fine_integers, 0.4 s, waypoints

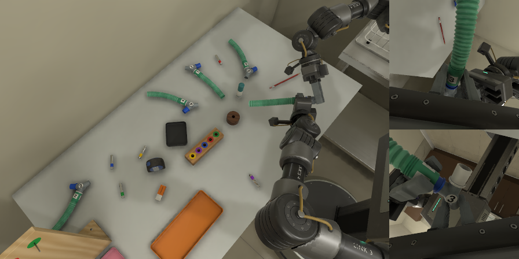R 372 -203 258, -56 72 -42, -35 -66 -66, 19. L 435 -187 242, 7 -86 -51, 22 -48 85, 25. Base. Camera 587 401 1076, 16 -38 -91, -93 -37 -1
37156,-20314,25761,-21180,981,8791,1892,43499,-18720,24185,20848,2796,-620,2538,0,0,0

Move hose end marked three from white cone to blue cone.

37357,-20248,25748,-21174,977,8691,0,41617,-19458,24268,23259,3515,-1494,24,1,-2,0
